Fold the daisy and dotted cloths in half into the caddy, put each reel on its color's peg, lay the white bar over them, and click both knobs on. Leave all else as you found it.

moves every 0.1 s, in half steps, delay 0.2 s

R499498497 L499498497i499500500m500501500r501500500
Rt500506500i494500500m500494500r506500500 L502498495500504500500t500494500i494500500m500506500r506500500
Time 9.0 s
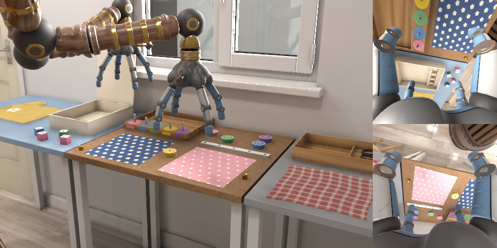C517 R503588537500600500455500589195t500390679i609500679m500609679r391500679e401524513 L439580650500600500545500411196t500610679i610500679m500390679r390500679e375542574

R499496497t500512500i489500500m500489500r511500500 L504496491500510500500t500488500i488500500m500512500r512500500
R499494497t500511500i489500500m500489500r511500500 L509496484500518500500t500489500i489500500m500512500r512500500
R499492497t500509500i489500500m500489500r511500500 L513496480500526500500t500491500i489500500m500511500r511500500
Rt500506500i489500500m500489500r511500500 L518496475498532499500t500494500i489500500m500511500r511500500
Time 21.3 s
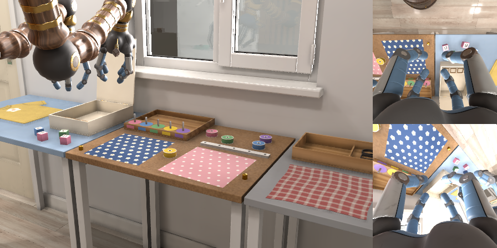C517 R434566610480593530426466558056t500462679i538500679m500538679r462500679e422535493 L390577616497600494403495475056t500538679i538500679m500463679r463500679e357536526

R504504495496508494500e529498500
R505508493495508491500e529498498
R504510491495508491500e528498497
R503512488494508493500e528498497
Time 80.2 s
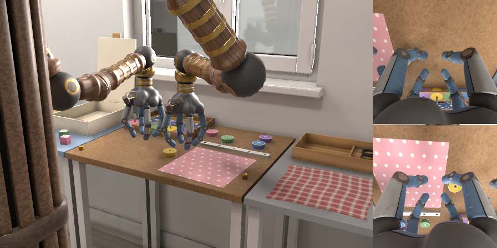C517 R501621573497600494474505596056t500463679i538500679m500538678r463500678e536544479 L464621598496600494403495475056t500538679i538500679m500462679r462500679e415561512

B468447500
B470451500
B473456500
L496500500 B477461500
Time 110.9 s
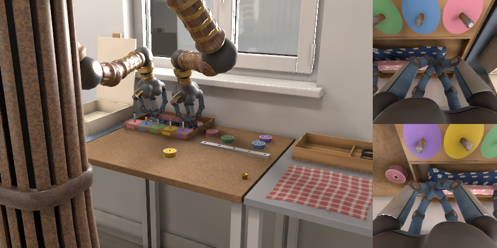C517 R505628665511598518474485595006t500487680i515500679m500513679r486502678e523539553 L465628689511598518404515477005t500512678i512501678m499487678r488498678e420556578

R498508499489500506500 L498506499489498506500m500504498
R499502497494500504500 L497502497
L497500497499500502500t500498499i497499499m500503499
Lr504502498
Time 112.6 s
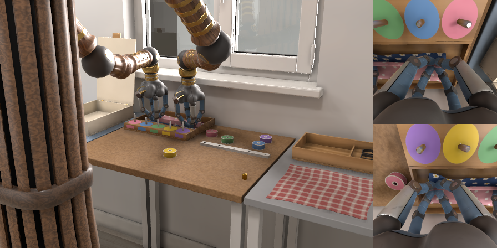C517 R505631665505600508475493597006t500487680i515500679m500513679r486502678e520536559 L464631689505599509403507475006t500512679i513501678m500487678r487498679e425551584

R491498485491500505500t500490499i508500500m500509500r492499500 L491498485492500503500t500510500i510499500m500491500r490502500
R490496483489500506500r494500500 L491496481490500507500m500492501
R488494482490500507500t500497500 L489494480490500507500r495500501
R489488480494500504500e504492506 L488488482492500503500
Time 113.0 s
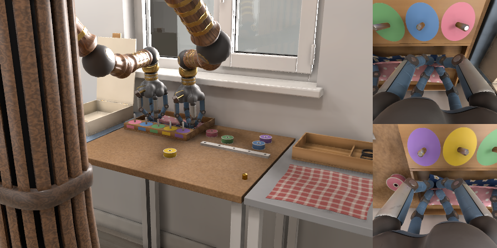C517 R503631662502600503475497597023t500478678i522500678m500521678r479500678e520535559 L463631686502600504403503475023t500522679i521500678m500479678r479500678e426550585

R490478483 L488478484
R493472486 L491472485
R494476489 L494476489
R495484491 L496484494
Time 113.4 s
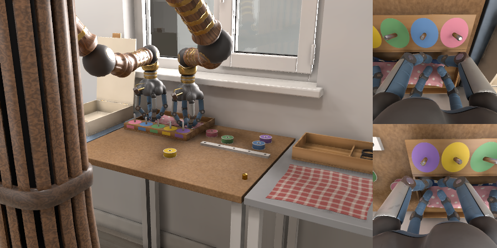C517 R502627659500600501475499597025t500478679i523500679m500523678r477500679e522535558 L461627683501600500403501475026t500523679i523500678m500477679r477500679e426551583

L499494497499500502500
hold
R500498500
hold
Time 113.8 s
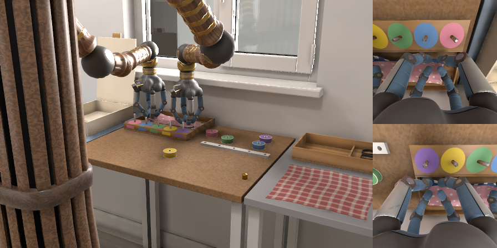C517 R501625658500600501475499597025t500478679i523500679m500523678r477500679e523535557 L461625682500600500403500475026t500523679i523500678m500477679r477500679e426551583

hold
hold
R496496498
hold
hold
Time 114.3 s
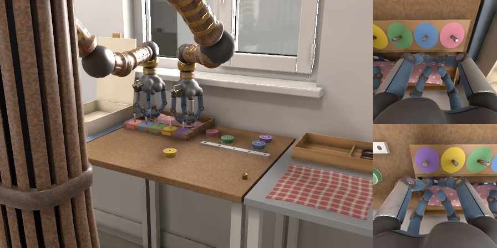C517 R501625658500600501475499597025t500478679i523500679m500523678r477500679e523535557 L461625682500600500403500475026t500523679i523500678m500477679r477500679e426551583

hold
R499480497t500494500i506500500m500506500r494500500 L497480497t500506500i506500500m500494500r494500500
R497460492498500499500t500488500i511500500m500512500r488500500 L494460493t500512500i511500500m500488500r488500500
R494440478t500483500i516500500m500517500r483500500 L489442486t500516501i516500501m500483501r483500500e509498491
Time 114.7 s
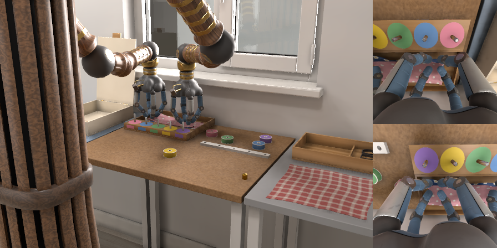C517 R501623658500600501475499597027t500477679i524500679m500523678r476500678e523535557 L460623682500600500403500475028t500524679i524500678m500477679r476500679e426551583

R487434459t500482500i518500500m500519500r481500500 L478434475500498500500t500517500i517500500m500482500r482500500e505504483
R482452431499498502500t500486500i516500500m500516500r485500500e528518451 L458444457t500511500i513500500e485518469
R477480409e523532434 L440464443m500493500r493500500e463534460
R474496396e513542422 L429480433e446542454
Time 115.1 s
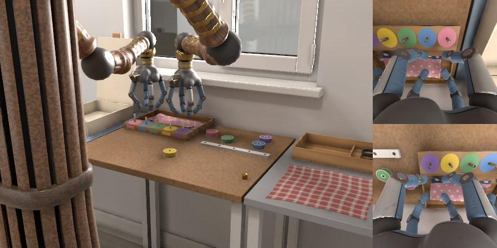C517 R499611650500600500475500597067t500456679i542500678m500543678r457500678e529537549 L455611677500600501403500474066t500543679i542500678m500458679r458500679e424553577

R473502394e503544418 L424490429e435542454
R473506394e499542419 L422494428e424540455
R474508396e494540419 L424496429e413540459
R474506401e493534422 L427496433e405536469
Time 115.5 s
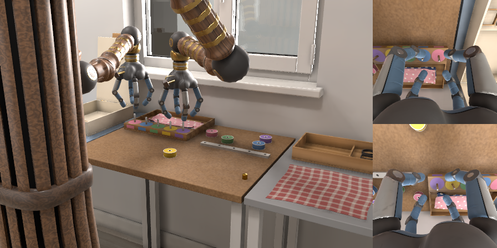C517 R493611627500600501474499597076t500453679i548500678m500548678r453500678e531547530 L440607662500600501403501474070t500544679i545500678m500455679r455500679e408564565

R476504406e492528429 L432494437e396530478
R480506428 L447494452e431516483
R487506455 L466498472e490504478
R492508473 L480500480e526496472
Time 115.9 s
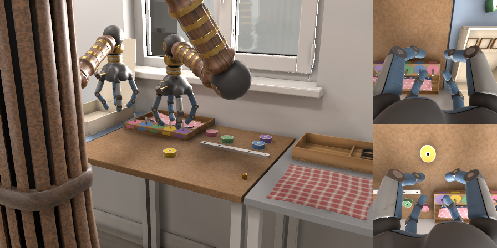C517 R488612609500600501474499597076t500453679i548500678m500548678r453500678e529554513 L426606650500600502403500474070t500545679i545500678m500455679r455500679e386571559

R497508477 L483502479e527496473
R495506476 L483500479e518498475
R492502474 L480498480e512498477
R492502474 L480496480e512496479
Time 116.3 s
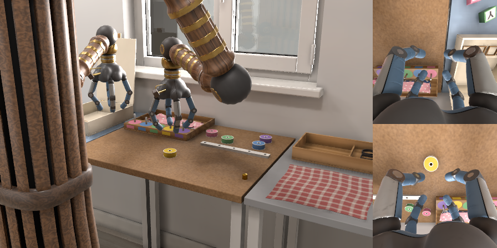C517 R487614603500600500474500597076t500453679i548500678m500548678r453500678e529555508 L422606646500600500403500474070t500545679i545500678m500455679r455500679e389570553

R493504477 L480496480e513496480
R493508477 L480498480e519496476
R493532471 L464496467e546486450
R493556466 L445492447e574472426
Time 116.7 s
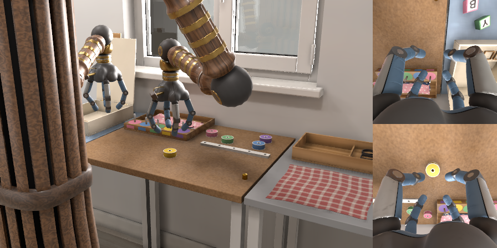C517 R486615598500600500474500597076t500453679i548500678m500548678r453500678e529556504 L418605643500600500403500474070t500545679i545500678m500455679r455500679e393569547

R494554473 L431492432e589458417
R496536485 L426490430e592450425
R497518497 L427492433e585448441
R497510501 L433492440e576450457
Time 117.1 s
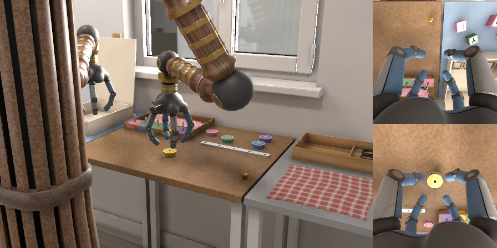C517 R485625593500600500474500597076t500453679i548500678m500548678r453500678e528556499 L404604630501600501403501474070t500545679i545500678m500455679r455500679e411560529

R497506501 L450494456e556462477
L468496473e535476491
R498500499 L482498487e524486500
L490498493e522488505
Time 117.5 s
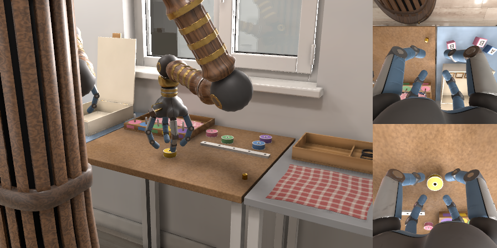C517 R485627593500600500474500597076t500453679i548500678m500548678r453500678e528557499 L393603619501600500403501474070t500545679i545500678m500455679r455500679e424552522

L493498495e522486505
L495498498e521486507
Le515490506
hold
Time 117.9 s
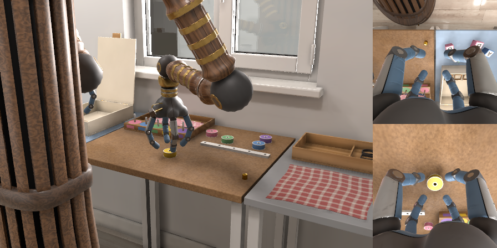C517 R485627593500600500474500597076t500453679i548500678m500548678r453500678e528557499 L392602619500600500403500474070t500545679i545500678m500455679r455500679e429549523

hold
hold
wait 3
R498508499t500503500i497500500m500497500r503500500
R498516499t500504500i496500500m500496500r504500500
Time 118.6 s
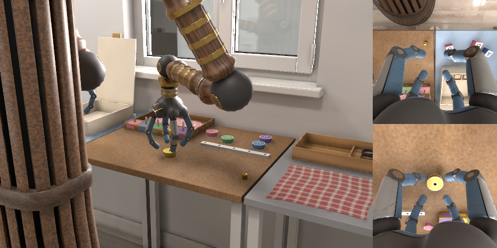C517 R485627593500600500474500597076t500453679i548500678m500548678r453500678e528556499 L392602619500600500403500474070t500545679i545500678m500455679r455500679e430548523

R498522499t500504500
R498524499t500504500i496500500m500496500r504500500
R498522499t500504500i496500500m500496500r504500500
R498516499t500504500i496500500
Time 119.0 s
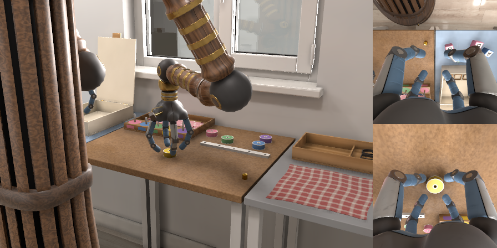C517 R485633593500600500474500597066t500458678i543500678m500543678r457500678e527557499 L392602619500600500403500474070t500545679i545500678m500455679r455500679e430548523

R498508499t500504500i496500500m500496500r504500500
R498502499t500504500i496500500m500496500r504500500
R498500499t500504500i496500500
Rt500504500i496500500m500496500r504500500
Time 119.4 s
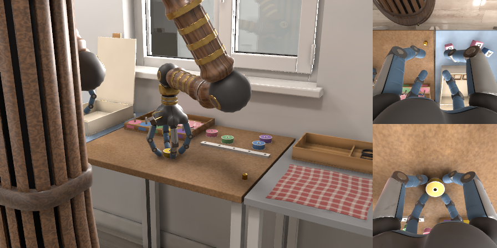C517 R485635593500600500474500597058t500462678i539500678m500540678r461500678e527557499 L392602619500600500403500474070t500545679i545500678m500455679r455500679e430548523

Rt500504500i496500500m500496500r504500500
Rt500504500i496500500r504500500
Rt500504500i496500500m500496500r504500500
Rt500504500i496500500m500496500r504500500
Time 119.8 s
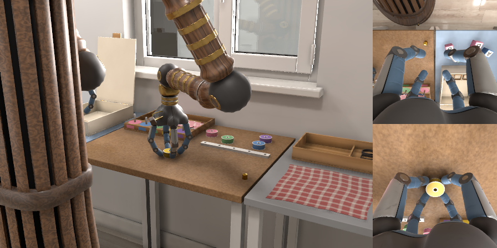C517 R485635593500600500474500597049t500467679i535500679m500535678r466500678e527557499 L392602619500600500403500474070t500545679i545500678m500455679r455500679e430548523

R498496499t500499500i501500500r504500500
R498482499i501500500m500501500r504500500
R498462499t500505498i493500497m500494498r505500498
R498436505t500510496i486500494m500488494r511500494
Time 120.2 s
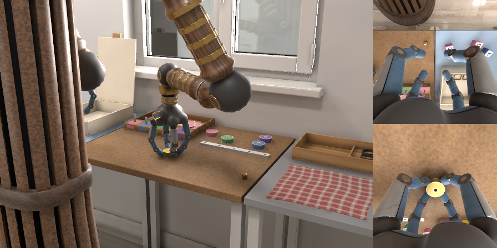C517 R485633593500600500474500597047t500467679i535500679m500534679r469500679e527557499 L392602619500600500403500474070t500545679i545500678m500455679r455500679e430548523

R497420516t500514495i480500492m500482492r517500492
R497424542t500512495r516500492
R495438570
R493464584e468504582
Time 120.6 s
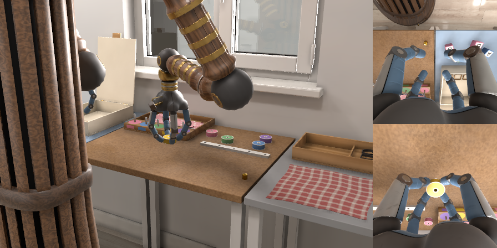C517 R485618598500600500474500597043t500470678i532500678m500533678r470500678e528556504 L392602619500600500403500474070t500545679i545500678m500455679r455500679e430548523

R493488589
R495498590
R495498594
R496500599
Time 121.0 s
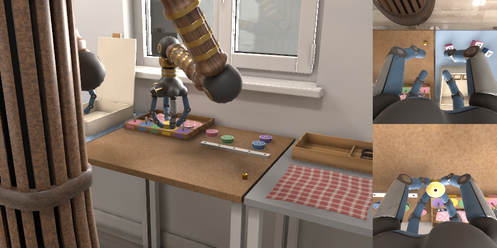C517 R484614617499600498474501597043t500470678i532500679m500533678r470500678e524555522 L392602619500600500403500474070t500545679i545500678m500455679r455500679e430548523

R496500603e498456598
R496500599
R496500592
R496504568
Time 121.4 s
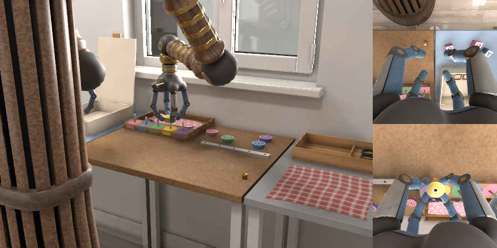C517 R484614639500600498474502597043t500470678i532500679m500533678r470500678e523546543 L392602619500600500403500474070t500545679i545500678m500455679r455500679e430548523

R500510535
R501512512
R501510503
R499506502
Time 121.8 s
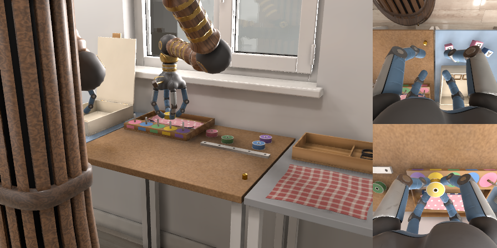C517 R483616649500600499474501597043t500470678i532500679m500533678r470500678e520542551 L392603619500600500403500474070t500545679i545500678m500455679r455500679e430548523

hold
hold
R498500499
hold
hold
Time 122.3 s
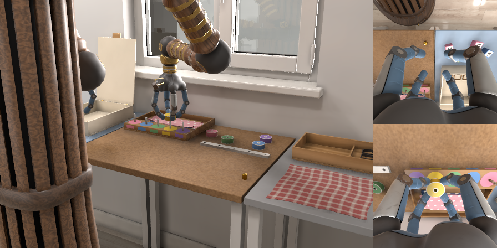C517 R483617649500600500474500597043t500470678i532500679m500533678r470500678e520542552 L392603619500600500403500474070t500545679i545500678m500455679r455500679e430548523

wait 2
R501500498
R501504498t500512494r515501493
R499508497
R497510497
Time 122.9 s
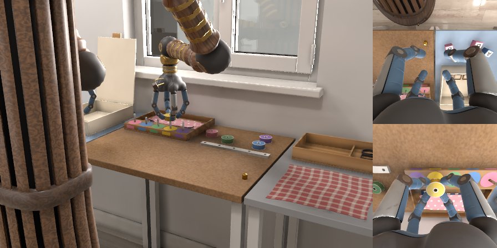C517 R484617649500600500474500597043t500470678i532500679m500533678r470500678e520542551 L392603619500600500403500474070t500545679i545500678m500455679r455500679e430548523

R499510497
R499508497
R498508499
R498510499
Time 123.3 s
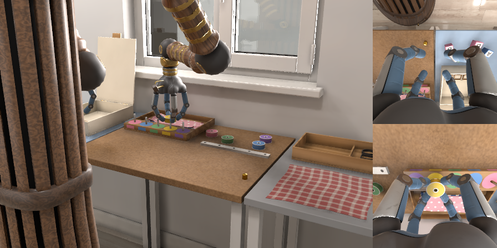C517 R484620649500600500474500597043t500471678i532501679m500533678r470501678e519543551 L392602619500600500403500474070t500545679i545500678m500455679r455500679e430548523

R498510499
R499508497
R501508498
R501510498
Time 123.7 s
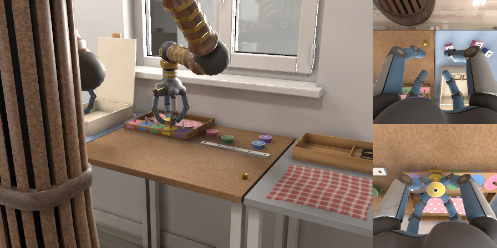C517 R483622649500600500474500597043t500471678i532501679m500533678r470501678e518543551 L392603619500600500403500474070t500545679i545500678m500455679r455500679e430548523

R498510499
R498508499
R500508500
R501508498
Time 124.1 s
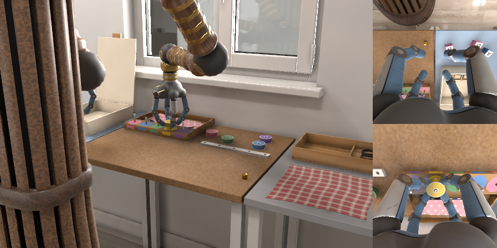C517 R483625649500600500474500597043t500471678i532501679m500533678r470501678e517544551 L392602619500600500403500474070t500545679i545500678m500455679r455500679e430548523

R499508497
R499506497i482500491m499483493r514500494
hold
hold
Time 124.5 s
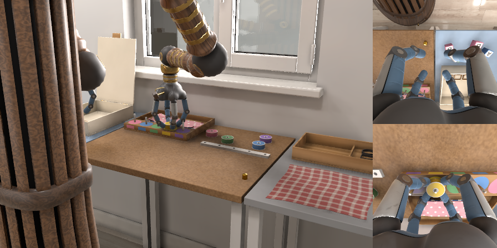C517 R484627649500600500474500597043t500471678i532501679m500533678r470500678e517544551 L392603619500600500403500474070t500545679i545500678m500455679r455500679e430548523

Ri483500492m500484493
R498496499t500505498i492500497m500492497r507500497
Rt500499500i500499500m501500500r501500500
R498496499i501500500m500501500r499500500
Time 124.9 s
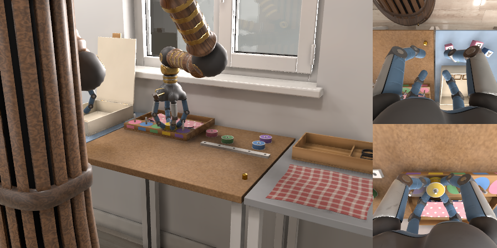C517 R484627649500600500474500597043t500471678i532501678m499533678r469500678e517544551 L392603619500600500403500474070t500545679i545500678m500455679r455500679e430548523

Rt500499500i501500500m500502500r498500500e506492507
Rt500498500i502500500m500502500
Rt500497500i503500500m500503500r497500500
R499498497t500490500i509499500m500509500r491500500
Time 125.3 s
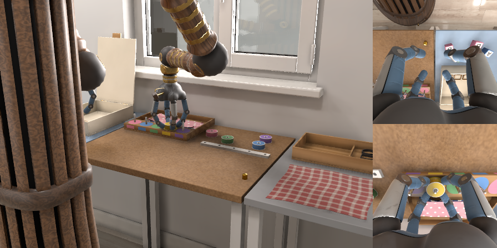C517 R484626649500600500474500597048t500468679i534501679m499536679r467500679e518543551 L392603619500600500403500474070t500545679i545500678m500455679r455500679e430548523

Rt500486500i513499500m500513500r486500500
R499494497t500488500i510499500m501510500
R499480497t500493500m501505500
R503460497i502500500
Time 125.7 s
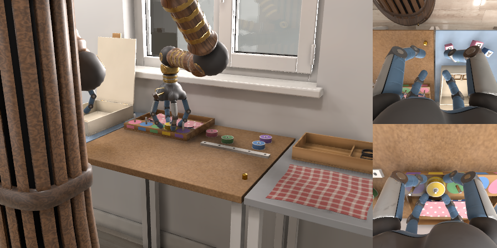C517 R484626649500600500474500597072t500455679i545500679m499546679r456500679e518543551 L392603619500600500403500474070t500545679i545500678m500455679r455500679e430548523

R519442491i501500500r498500500
R541436481
R570456470
R590482459e544500454
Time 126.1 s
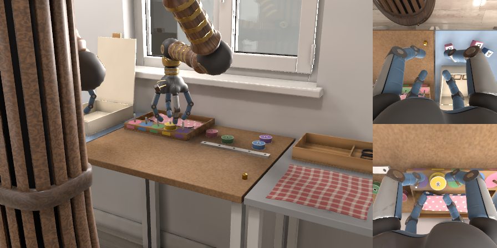C517 R488615647500600500474500597075t500453679i547500679m500548679r452500679e523542548 L392603619500600500403500474070t500545679i545500678m500455679r455500679e430548523

R598498456e544502450
R600500457e540502450
R598500456e535500450
R598498456e534498452
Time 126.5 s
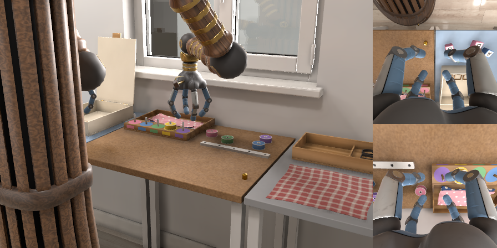C517 R509613638499600500474500597075t500453679i548500679m500548679r452500679e532544536 L392603619500600500403500474070t500545679i545500678m500455679r455500679e430548523

R598498456e533496455
R598498456e532494457
R597498458e530490461
R597498458e530490463
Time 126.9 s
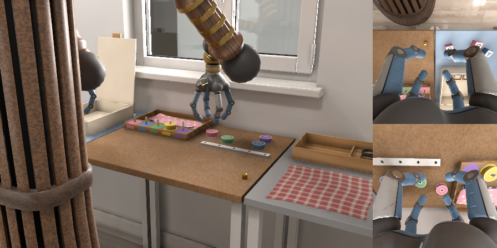C517 R534613627499600500474500597075t500453679i548500679m500548679r452500679e539543524 L392602619500600500403500474070t500545679i545500678m500455679r455500679e430548523

R597498458e529488465
R596498457e526486466
R595504459e525486469
R592514460499502497500e520488474
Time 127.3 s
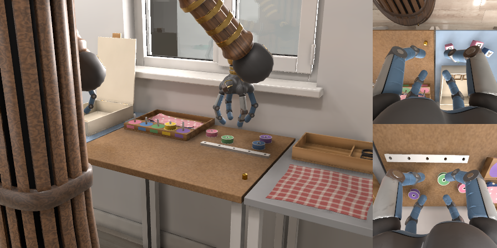C517 R555613618499600500474500597075t500453679i548500679m500548679r452500679e545541515 L392602619500600500403500474070t500545679i545500678m500455679r455500679e430548523

R571540468e508496486
R546560479e497502497
R520554489
R504532495
